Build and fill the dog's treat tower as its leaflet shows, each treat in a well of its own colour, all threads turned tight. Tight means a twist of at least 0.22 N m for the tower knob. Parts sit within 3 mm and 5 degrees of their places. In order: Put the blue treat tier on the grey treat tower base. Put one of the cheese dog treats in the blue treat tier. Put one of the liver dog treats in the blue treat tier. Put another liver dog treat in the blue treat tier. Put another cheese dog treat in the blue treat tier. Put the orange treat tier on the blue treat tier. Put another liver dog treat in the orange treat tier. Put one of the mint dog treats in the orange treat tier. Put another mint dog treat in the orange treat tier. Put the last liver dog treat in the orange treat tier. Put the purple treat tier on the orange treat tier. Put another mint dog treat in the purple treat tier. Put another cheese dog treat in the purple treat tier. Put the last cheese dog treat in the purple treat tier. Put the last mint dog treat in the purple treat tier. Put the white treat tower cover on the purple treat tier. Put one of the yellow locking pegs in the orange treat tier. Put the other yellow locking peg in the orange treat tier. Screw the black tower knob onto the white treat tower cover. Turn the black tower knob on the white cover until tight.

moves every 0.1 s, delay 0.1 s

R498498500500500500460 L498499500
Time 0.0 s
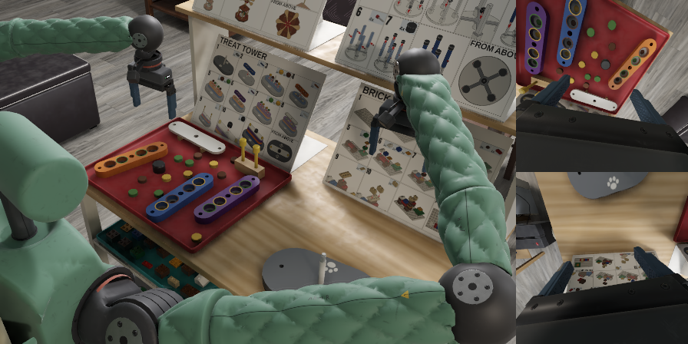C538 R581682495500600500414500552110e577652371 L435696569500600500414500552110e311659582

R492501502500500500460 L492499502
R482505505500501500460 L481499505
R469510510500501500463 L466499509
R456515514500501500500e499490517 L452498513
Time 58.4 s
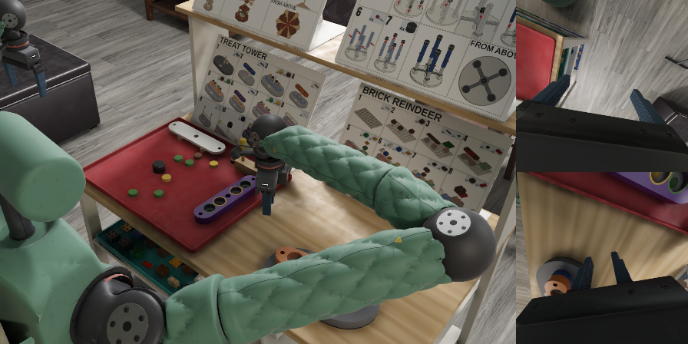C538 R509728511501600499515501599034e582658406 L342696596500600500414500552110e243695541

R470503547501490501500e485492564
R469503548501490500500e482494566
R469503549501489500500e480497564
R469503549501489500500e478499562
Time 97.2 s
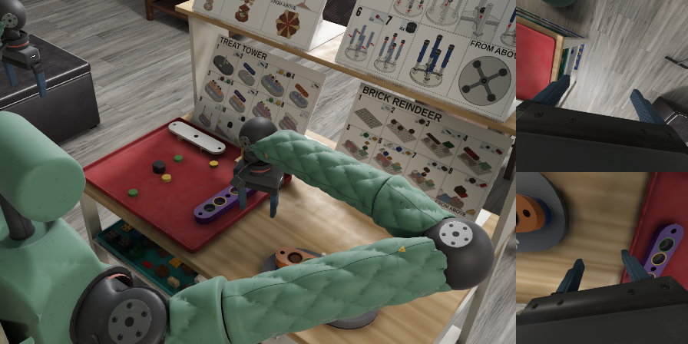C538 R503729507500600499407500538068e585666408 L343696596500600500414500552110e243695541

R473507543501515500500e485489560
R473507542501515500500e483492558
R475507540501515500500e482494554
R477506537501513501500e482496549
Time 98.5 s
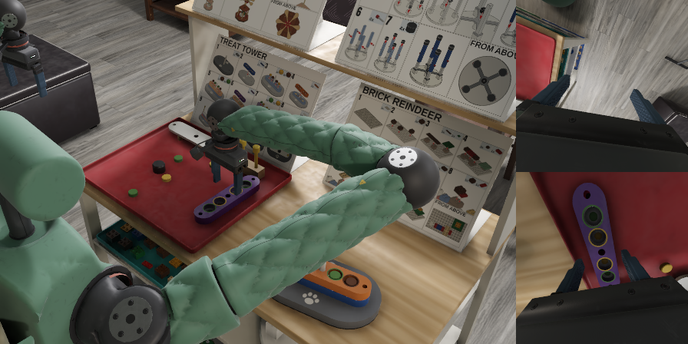C538 R484736537500600500427500568068e572659449 L342696596500600500414500552110e243695541

R500519499e499509509
R500511499
hold
hold
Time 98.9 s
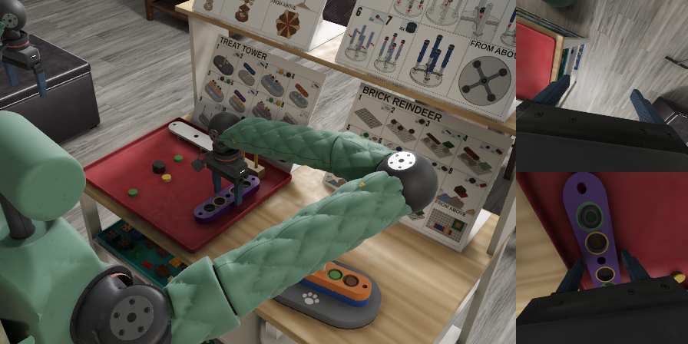C538 R484744537500600500427500568068e573663451 L343696596500600500414500552110e243695541

R500498498500500500472
hold
hold
hold
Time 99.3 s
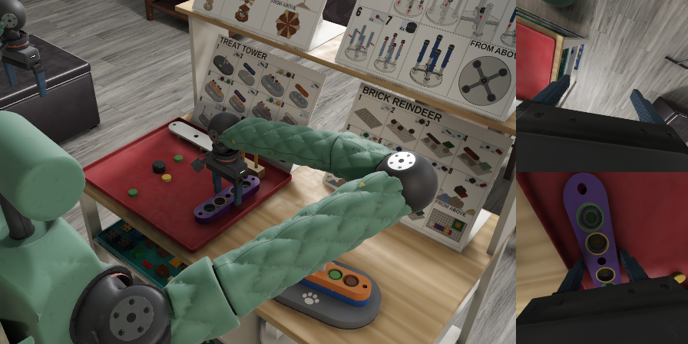C538 R484744537500600500427500568054e573663451 L342696596500600500414500552110e243695541

hold
hold
R501489499
R502477497500501500500
R507465490500505500500
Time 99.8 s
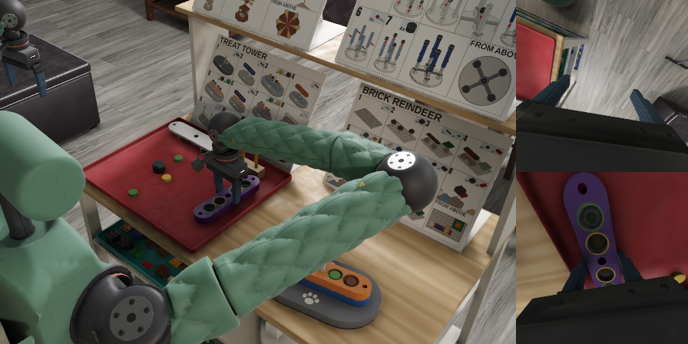C538 R484743537500600500427500568054e573662451 L342696596500600500414500552110e243695541

R513458481500509500500e504483474
R520460472500513500500e508484463
R524466466500517500500e510490458
R527474463500519500500e512496454
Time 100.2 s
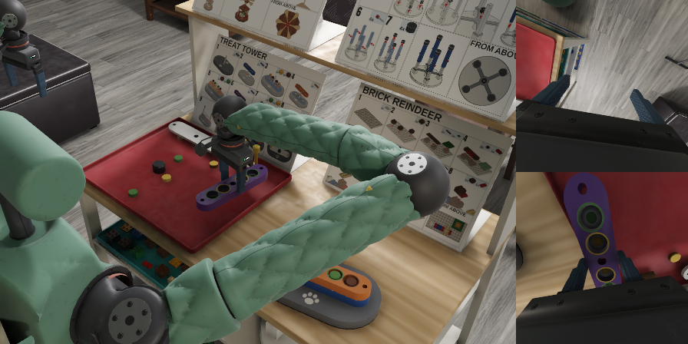C538 R489728530500600500435500576054e575655439 L342696596500600500414500552110e243695541

R527480463500518500500e511500454
R527484463499518500500e510502455
R527487463499518500500e509505455
R527489463500518500500e508508453
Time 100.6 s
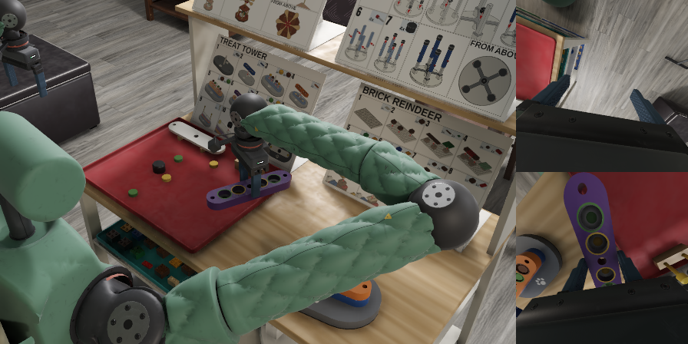C538 R501719515500600500458500591054e580655417 L342696596500600500414500552110e243695541

R527490463500519500500e506511454
R527491463500519500500e505513454
R528490462500519500500e504516452
R527491462499518500500e503517453
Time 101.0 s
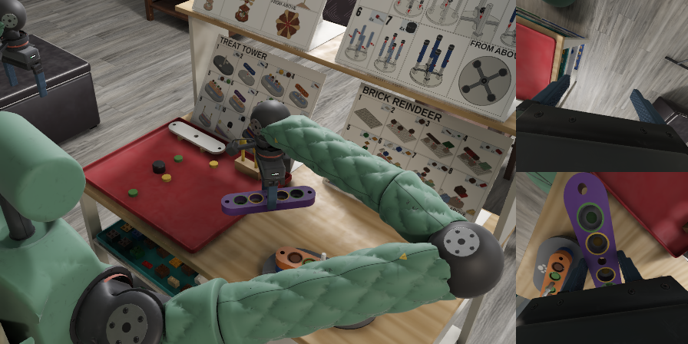C538 R512715500500600501485499599054e583659395 L342696596500600500414500552110e243695541

R527492463499518500500e501519456
R527493463500518500500e499522456
R527494462500519500500e497523455
R527494462500519500500
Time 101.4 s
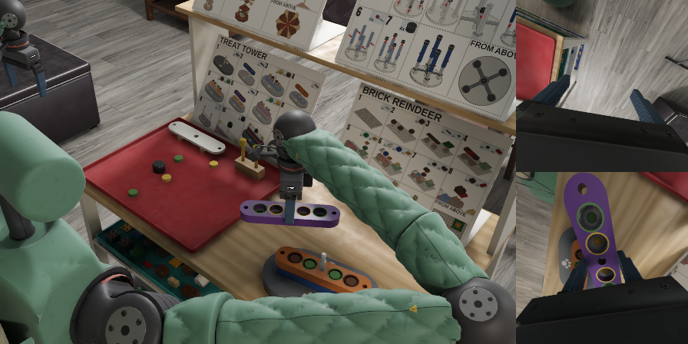C538 R524712484500600500511500599054e583668373 L342696596500600500414500552110e243695541

R527496462499518500500
R527499464499518500500
R524503467499517499500
R518507476500512499500
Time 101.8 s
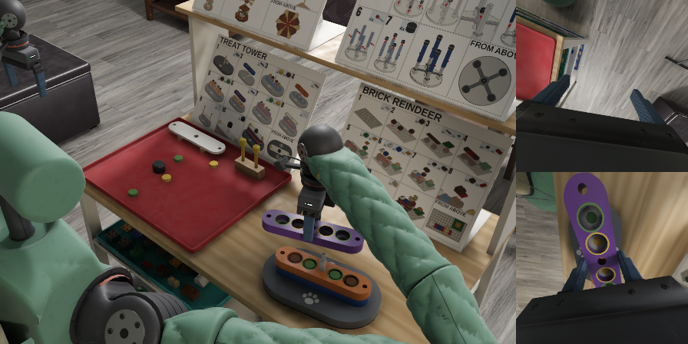C538 R535711469499600500538500593054e581681354 L342696595500600500414500552110e243695541

R510509486500506500500
R504506493500503500500
hold
R500499499
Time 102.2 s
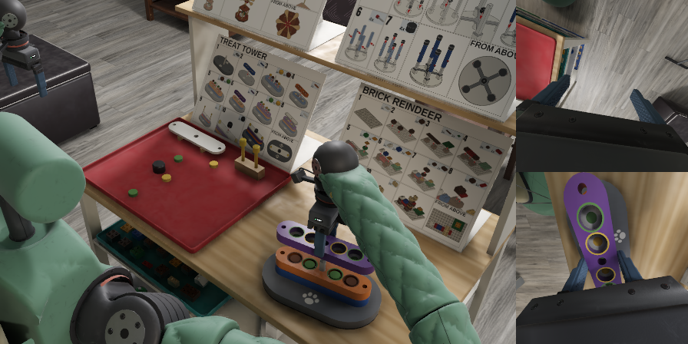C538 R540714462500600500549500587054e579689346 L343696595500600500414500552110e243695541

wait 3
R500499499
hold
R500499500
hold
hold
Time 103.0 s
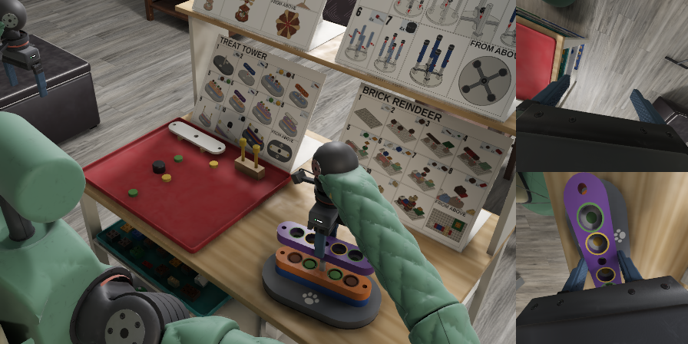C538 R540714462500600500549500587054e579689346 L343696596500600500414500552110e243695541

hold
R499508498
R499518497
R499526498
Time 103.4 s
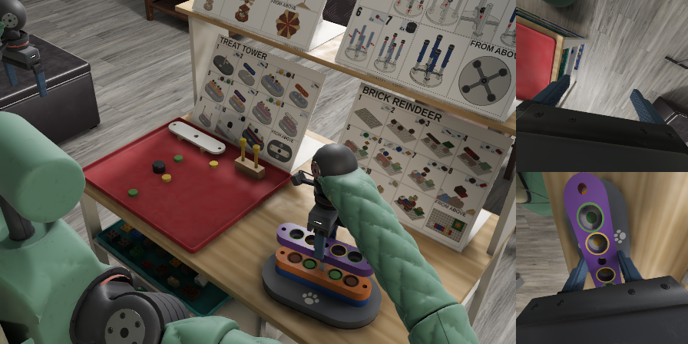C538 R540717462500600500549500587054e579689346 L343696596500600500414500552110e243695541

R499526499
R499522499
R500515499
R500507499
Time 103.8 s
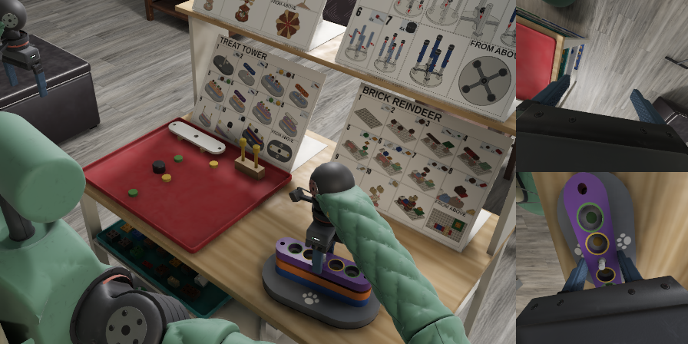C538 R540727462500600500549500587054e579693344 L343696596500600500414500552110e243695541

hold
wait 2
R500500499500500500510
R500500499500500500509
hold
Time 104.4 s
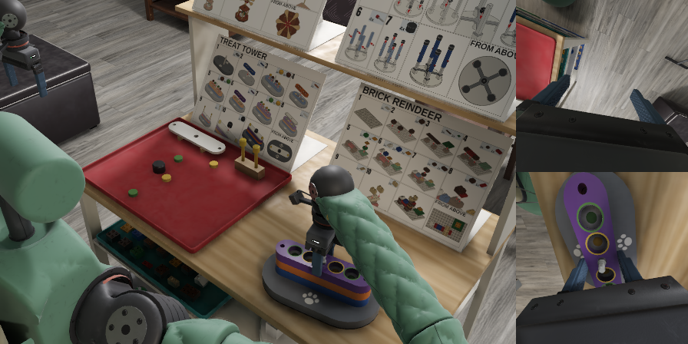C538 R540728462500600500549500587054e579694344 L343696596500600500414500552110e243695541

hold
R499493499
R498482500
R490476506e504479516
